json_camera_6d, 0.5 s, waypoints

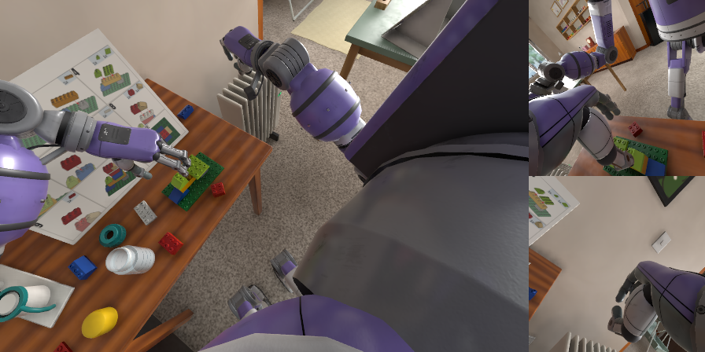R -83 -308 548, -27 -12 96, -59 -76 -26, 1, tips 17 35 106, 18 59 108, 6 44 74, -10 40 66. L -212 -9 431, 13 41 90, -98 16 7, 68, tips 15 -5 124, 24 -89 126, 6 -88 126, -10 -40 66. Base. Head -40 66. Camera 538, 0 -41 -91
{"right": {"position": [-0.083, -0.308, 0.548], "rotation": [-0.758, 0.638, -0.135, -0.594, -0.761, -0.262], "gripper": 0.001, "thumb": [0.017, 0.035, 0.106], "index": [0.018, 0.059, 0.108], "middle": [0.006, 0.044, 0.074], "ring": [-0.010, 0.040, 0.066]}, "left": {"position": [-0.212, -0.009, 0.431], "rotation": [0.117, 0.896, -0.428, -0.984, 0.163, 0.071], "gripper": 0.068, "thumb": [0.015, -0.005, 0.124], "index": [0.024, -0.089, 0.126], "middle": [0.006, -0.088, 0.126], "ring": [-0.010, -0.040, 0.066]}, "base": [0.000, 0.000, 0.000], "head": [-0.696, 1.152]}

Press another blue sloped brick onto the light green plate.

{"right": {"position": [-0.083, -0.308, 0.548], "rotation": [-0.758, 0.638, -0.134, -0.594, -0.761, -0.261], "gripper": 0.001, "thumb": [0.017, 0.035, 0.107], "index": [0.018, 0.059, 0.108], "middle": [0.006, 0.044, 0.075], "ring": [-0.010, 0.040, 0.066]}, "left": {"position": [-0.274, 0.040, 0.416], "rotation": [0.659, 0.653, -0.373, -0.745, 0.633, -0.209], "gripper": 0.069, "thumb": [0.015, -0.005, 0.124], "index": [0.024, -0.089, 0.126], "middle": [0.006, -0.089, 0.125], "ring": [-0.010, -0.040, 0.066]}, "base": [0.000, 0.000, 0.000], "head": [-0.695, 1.151]}
